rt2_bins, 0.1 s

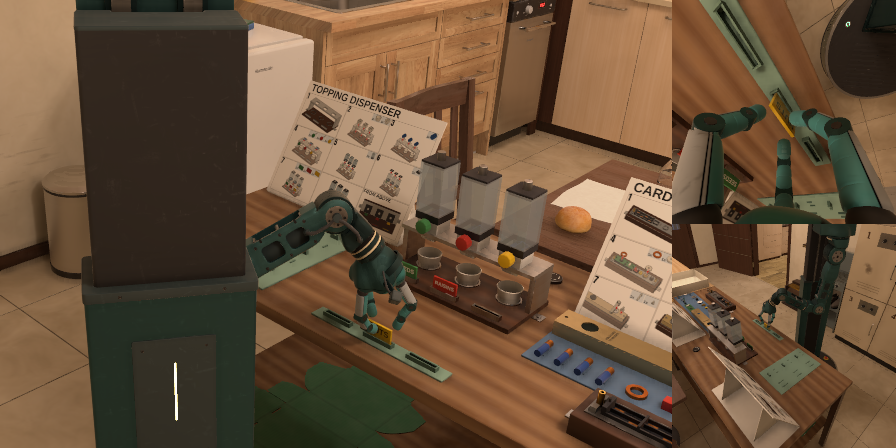R 65 -389 49, 9 -14 -99, 46 89 -8, 39, tips 0 -33 152, 14 8 152, -29 17 153. Base. Camera -1192 82 883, 86 -26 -43, -26 -96 6

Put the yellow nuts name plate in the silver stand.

0 128 128 125 128 128 128 188 128 128 128 128 128 128 128 128 128 128 128 128
